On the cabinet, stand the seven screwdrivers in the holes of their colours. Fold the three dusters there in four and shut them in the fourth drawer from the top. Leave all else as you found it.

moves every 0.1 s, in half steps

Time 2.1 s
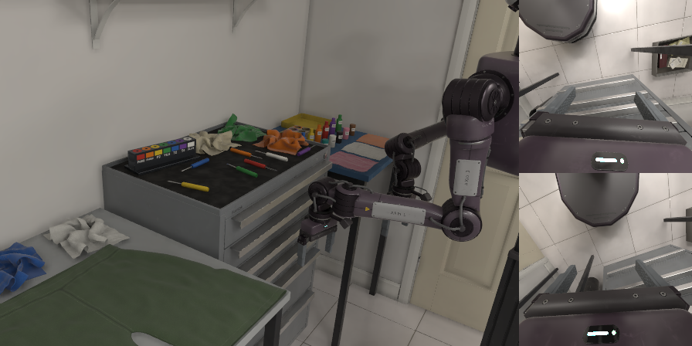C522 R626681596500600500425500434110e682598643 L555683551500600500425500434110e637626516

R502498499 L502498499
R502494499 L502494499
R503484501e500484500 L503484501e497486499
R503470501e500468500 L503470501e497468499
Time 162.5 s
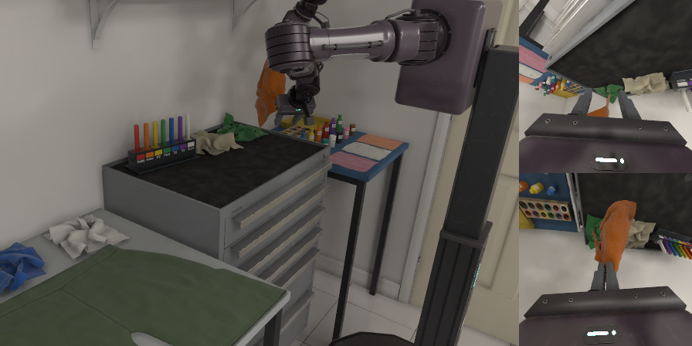C522 R525551667458586528458509410002e621484677 L529601618481575564404500472049e520526503

hold
R504500500
hold
hold
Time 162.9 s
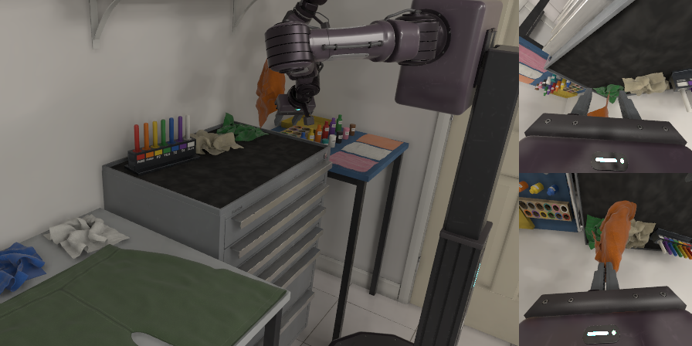C522 R525551667458586528458509410002e621484677 L529601618481574564404500472049e520526503

hold
hold
hold
hold
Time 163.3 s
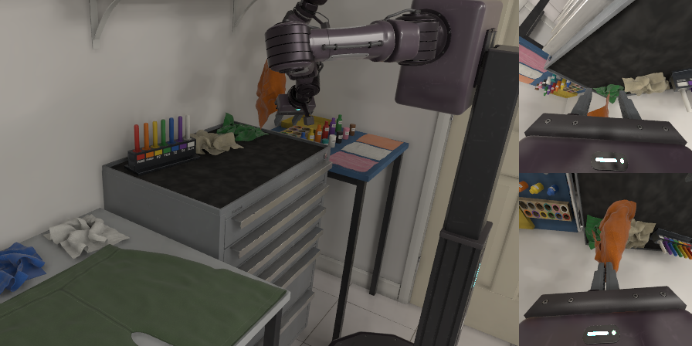C522 R525551667458586528458509410002e621484677 L529601618481574564404500472049e520526503

hold
hold
hold
hold
hold
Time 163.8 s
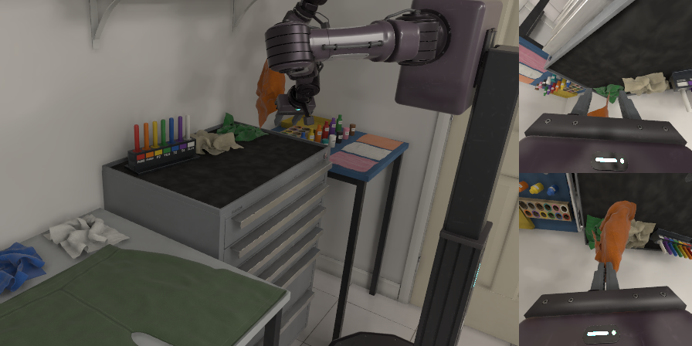C522 R525551667458586528458509410002e621484677 L529601618481574564404500472049e520526503

R499498494500502500500 L505496504503496501500
R494498489 L507494508506492503497
R490500485 L509494511510488506500
R487500480498502501500 L510492515513486507500
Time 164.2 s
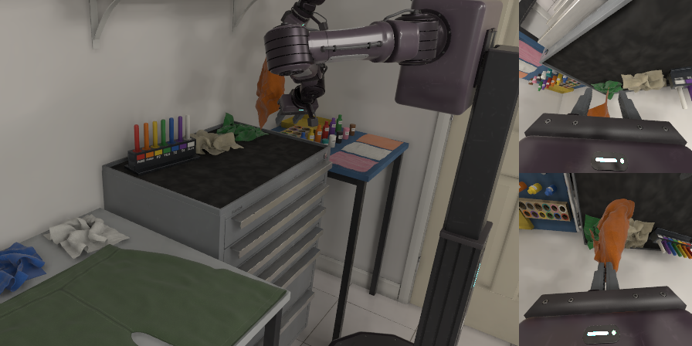C522 R523551665459587528457509410002e619484676 L530600620474570567406499465049e519528504

R484500475 L513490520516482509500
R483502473498502501500 L514488522517480511491e495520528
R481502474498504501500 L513488520516480509500e493516533
R481500474 L514486522516482509497
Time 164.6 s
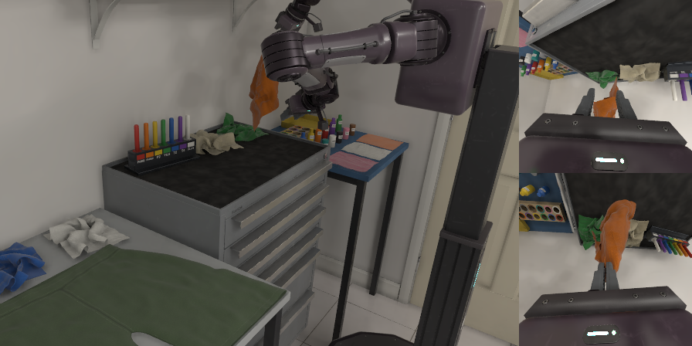C522 R518552659459587528455507411002e613484672 L533598624460559570413498451036e519532510

R481500474499502503500 L514486522517480511500
R481500474499502503500e473498476 L513488520517480511497
R483500473498502501500 L513488520516480509500
R484500475498502501500 L515486519516480509500
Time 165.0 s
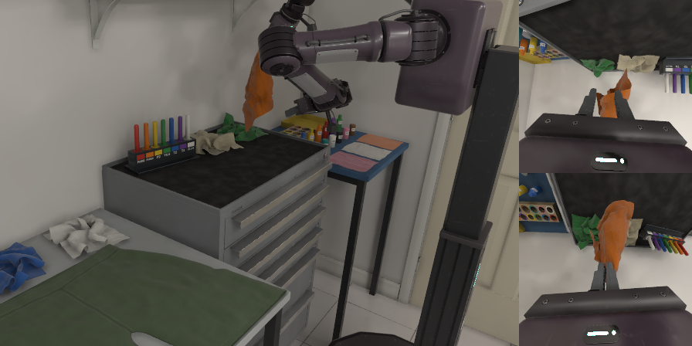C522 R513552653459587528454506412002e608484667 L535596629445547569421499438033e516532525

R486502478498502501500 L513488516515482510500
R489500483 L509490513513486507497
R493500488499502503500 L510492510509488504500
R496498489 L509494504506492503500
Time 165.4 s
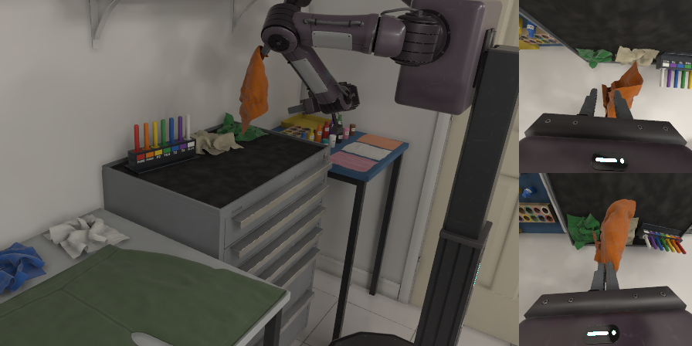C522 R510553650458587528452505412002e604485663 L537594632436539566428500431030e519522549

L507496501504496503500
R502498495
hold
hold
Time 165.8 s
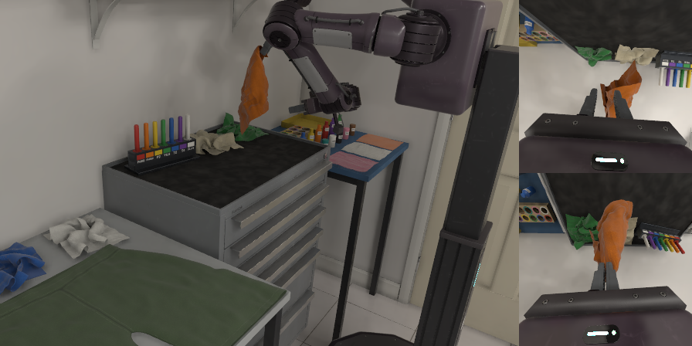C522 R509553649458586528452505412002e604485663 L537593632435538566429500430030e520520552

R503498501
L504500498
hold
hold
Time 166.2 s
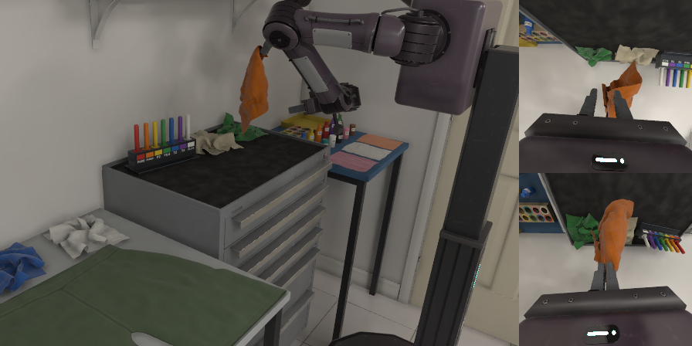C522 R509553649458586528452505412002e604485663 L537594632435538566429500430030e520520552

hold
hold
hold
L504500498
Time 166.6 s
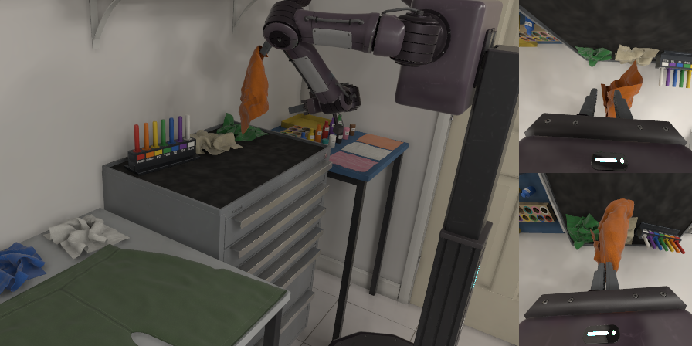C522 R509553649458586528452505412002e604485663 L537594632435538566429500430030e520520552

hold
hold
hold
hold
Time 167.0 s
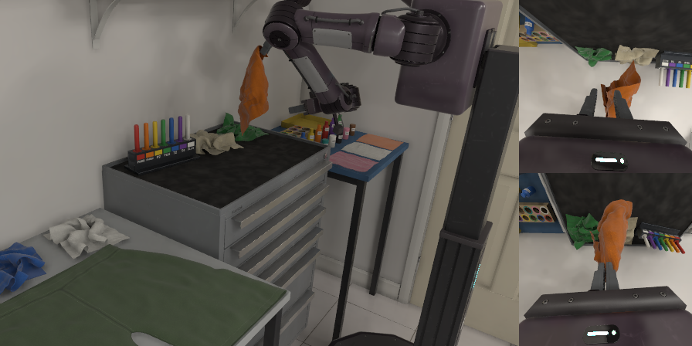C522 R509553649458586528452505412002e604485663 L537594632435538566429500430030e520520552

hold
hold
hold
hold
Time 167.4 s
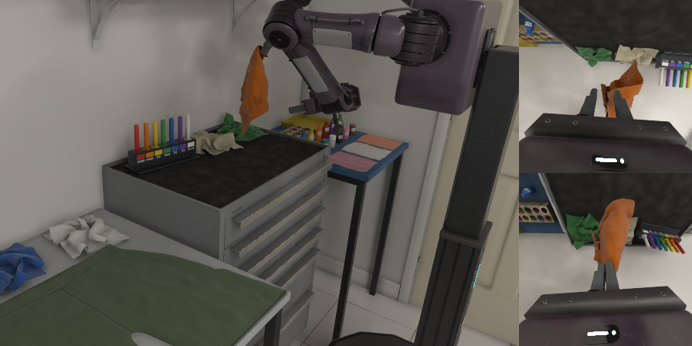C522 R509553649458586528452505412002e604485663 L537594632435538566429500430030e520520552

hold
hold
hold
hold
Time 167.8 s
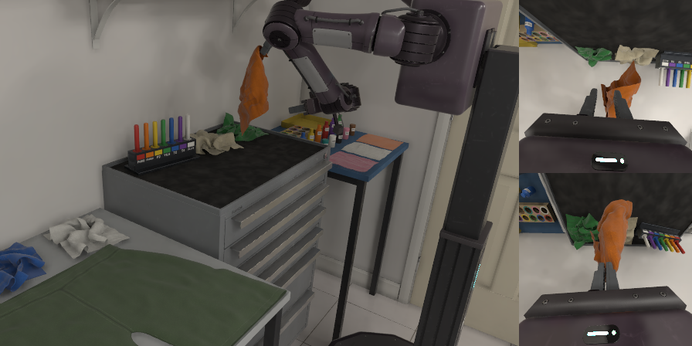C522 R509553649458586528452505412002e604485663 L537594632435538566429500430030e520520552

hold
hold
hold
hold
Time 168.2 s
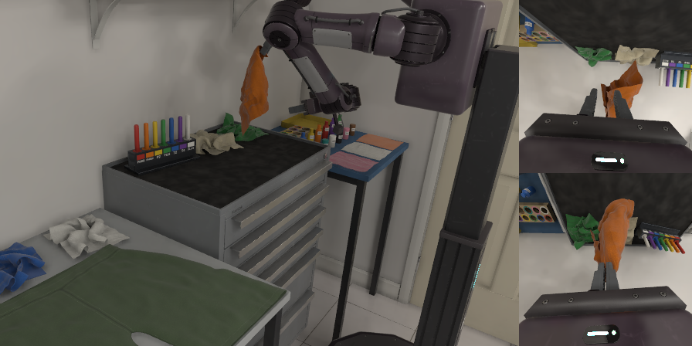C522 R509553649458586528452505412002e604485663 L537594632435538566429500430030e520520552

hold
hold
hold
hold
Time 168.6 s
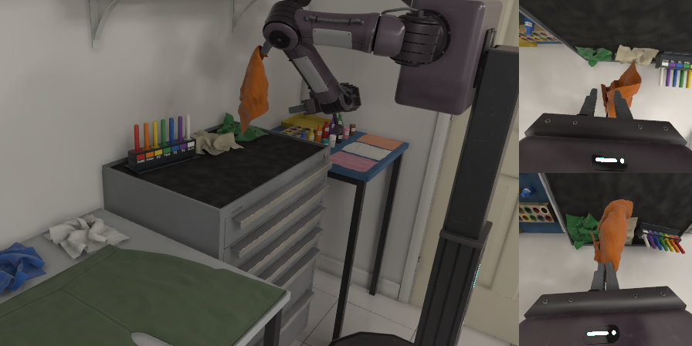C522 R509553649458586528452505412002e604485663 L537594632435538566429500430030e520520552

hold
hold
hold
hold
hold
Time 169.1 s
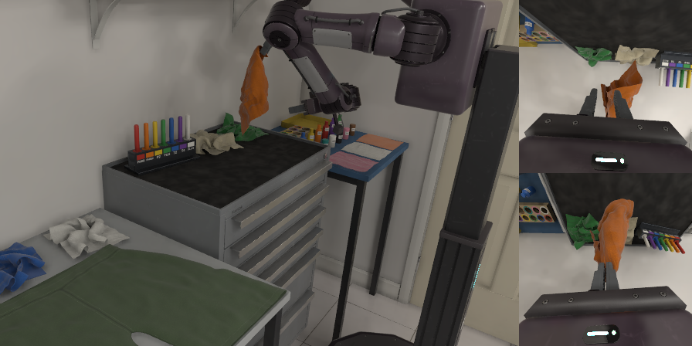C522 R509553649458586528452505412002e604485663 L537594632435538566429500430030e520520552

hold
hold
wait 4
R501498497500502500500 L497498504501496502500
R499498494498504501500 L489498509502492504500
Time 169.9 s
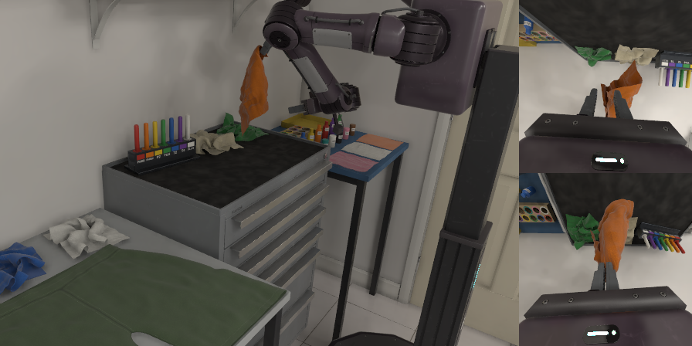C522 R509553649458586528452505412002e603485663 L537594632435537566429500430030e520521553

R497500490498506501500 L481498515503490505500
R495500487496508502500 L477498520504486507500
R494498485495508503500 L471500523505482509500
R494498485495510503500 L468498529507480508497
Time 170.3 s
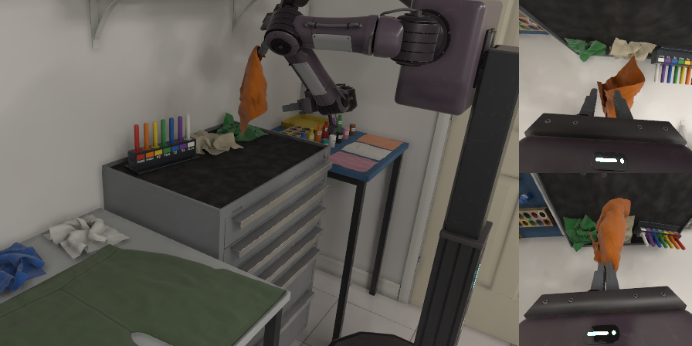C522 R507553646459587528447502415002e601485661 L531594637426532559438499422030e522525556

R494498485496510502500 L468496529507480508500
R493498483497510504500 L469496526505480509500
R495498482496510505500 L467496527506480511500
R495498482495510503500 L467498527506480511500
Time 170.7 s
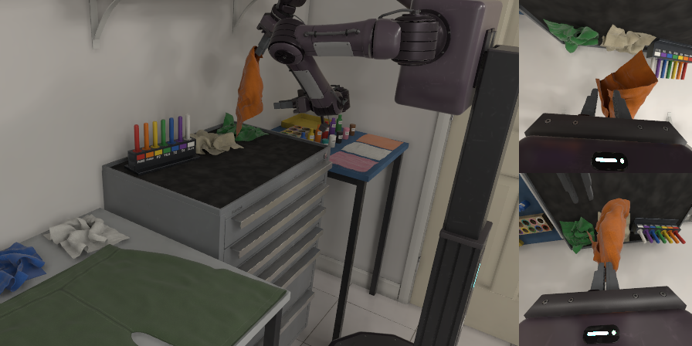C522 R505553643459587528442499419002e599486658 L524593643417525549449499414027e525531561

R493498483495508503500 L469498526505480509500
R494500485496508505500 L471496525505482509500
R495498487497508504500 L474496523504484507500
R496498489496508502500 L479496521503486505500
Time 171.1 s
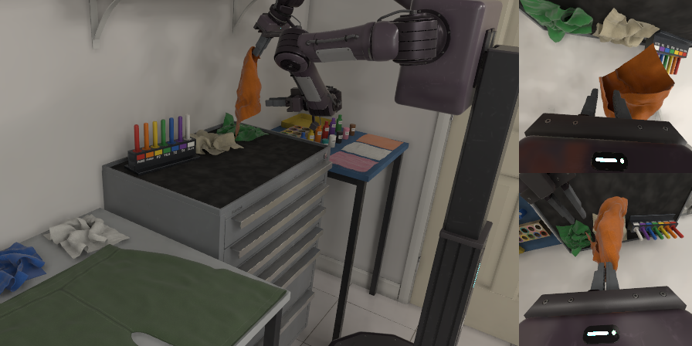C522 R503553640459587528436494423002e596487655 L515593650408517535464499407027e529537566

R497498490 L484498513503490505500
R499498494498504501500e494498489 L490498508502494504500
R502498495 L496498502501496502500
L502498499
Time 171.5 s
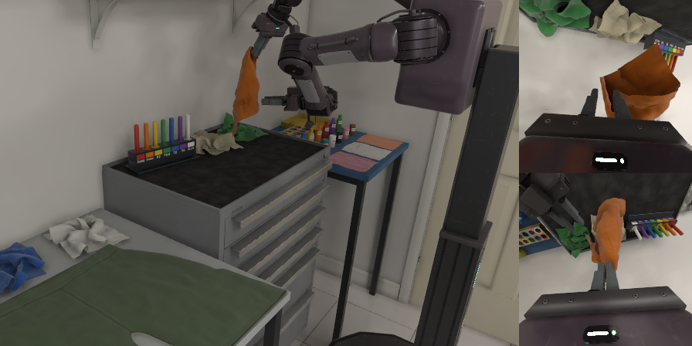C522 R502553638459587528434493426002e595486653 L512593652406514530470500405027e531540569

hold
hold
hold
hold
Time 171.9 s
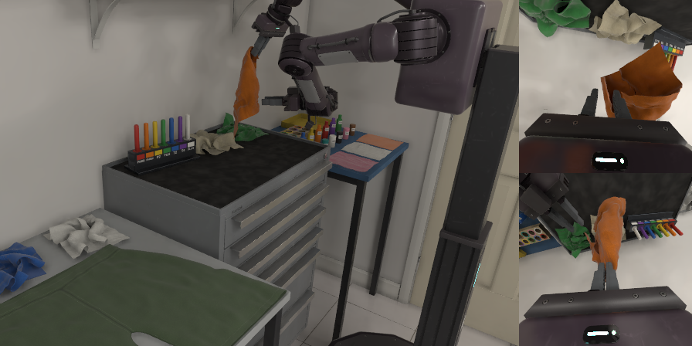C522 R502553638459587528434493426002e595487653 L512593652406514530470500405027e531540569

hold
L502498499
hold
L502498499
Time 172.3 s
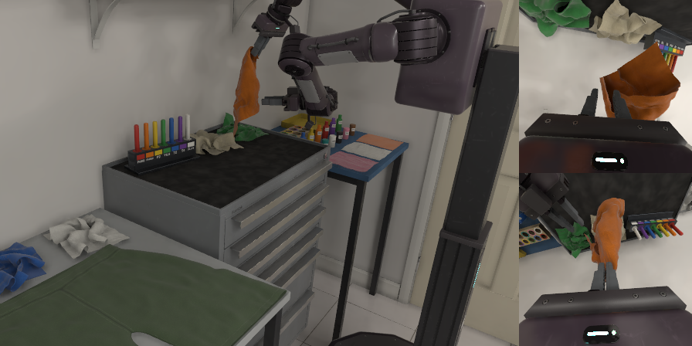C522 R502553638459587528434493426002e595487653 L512593652406514530470500405027e531540569

hold
hold
hold
hold
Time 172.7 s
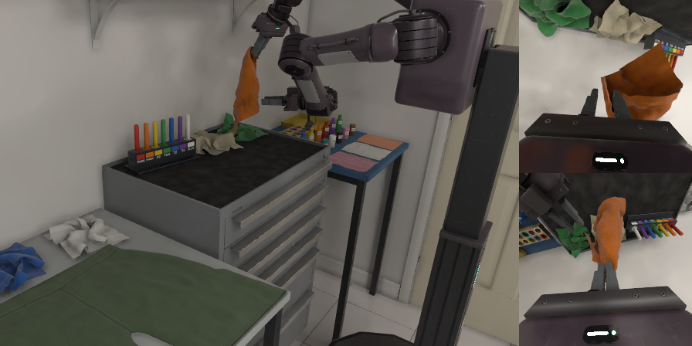C522 R502553638459587528434493426002e595487653 L512593652406514530470500405027e531540569

hold
hold
hold
hold
